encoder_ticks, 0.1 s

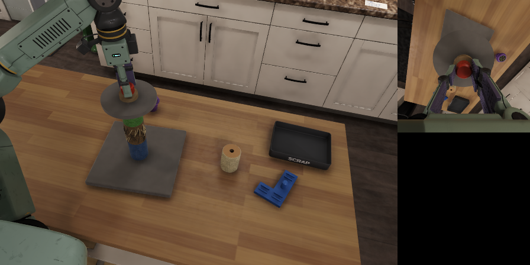R joints -44 124 62 83 55 114 -166, 656 -79 310, 3 -5 -100, 94 33 1, 33. Torso joints 618. Base. Camera 82 -333 806, 67 7 -74, 14 -99 4
1545,3463,2749,2996,2670,3342,157,33,618,0,0,2048

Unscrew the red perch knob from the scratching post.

1552,3452,2738,2997,2682,3352,222,31,618,0,0,2048
